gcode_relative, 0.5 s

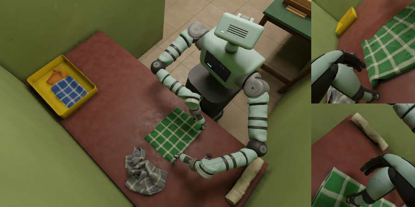R 354 171 103, 1 1 -100, 7 100 1, 56, tips 12 5 105, 18 74 106, 4 74 105. L 570 276 98, 2 -5 -100, -40 91 -5, 56, tips 13 -5 104, 18 -73 105, 4 -74 105. Base. Camera 780 279 1178, -25 -32 -91, -80 60 1

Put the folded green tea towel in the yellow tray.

T1 G91 G1 X27.6 Y-66.0 Z3.0 A0.1 B0.2 C-18.1 S55.9
T2 G91 G1 X-20.1 Y-7.5 Z3.1 A0.7 B0.2 C17.7 S56.0
